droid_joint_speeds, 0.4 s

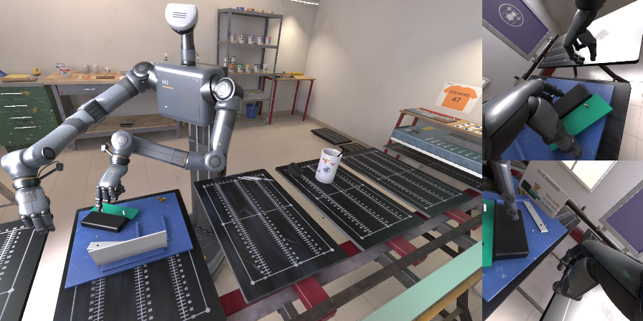R joints 51 32 -46 65 77 -56 -34, 688 -114 42, 0 -1 -100, 50 86 -1, 22, tips 17 27 124, 25 66 124, 6 66 125, -13 40 67. L joints 27 11 -55 101 -8 -96 74, 518 -18 70, 0 1 -100, -97 -26 0, 69, tips 17 10 123, 29 -104 124, 6 -45 84, -13 -40 66. Torso joints 768. Base. Camera 919 651 648, -80 -33 -50, -42 90 8

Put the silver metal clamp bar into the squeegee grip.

[0.00, 0.00, 0.00, 0.00, 0.00, 0.00, 0.00, 0.77, 0.000, 0.000, 0.000, 0.000, 0.000, 0.000, 0.000, 0.000, 0.000, 0.000, 0.000, 0.000, 0.00, 0.00, 0.01, -0.01, 0.00, 0.00, 0.01, 0.27, 0.000, -0.006, 0.001, 0.000, 0.005, 0.000, 0.000, 0.001, -0.003, 0.000, 0.000, 0.000, 0.000, 0.000, 0.000, 0.000]
